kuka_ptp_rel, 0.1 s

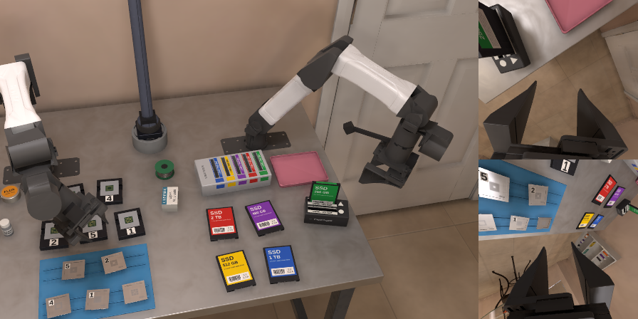R joints 11 17 78 64 59 -13, 427 -151 170, 21 56 -80, -53 75 39, 46. L joints -44 31 73 82 88 1, 307 531 91, -6 -11 -99, -71 70 -4, 75. Camera 1187 -56 1109, -68 19 -71, 22 97 4

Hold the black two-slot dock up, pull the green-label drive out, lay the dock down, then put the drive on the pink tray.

R: PTP_REL {A1 0.89, A2 -0.05, A3 0.27, A4 -2.11, A5 -2.29, A6 -0.98}
L: PTP_REL {A1 1.04, A2 2.01, A3 -2.37, A4 0.81, A5 -0.47, A6 4.82}
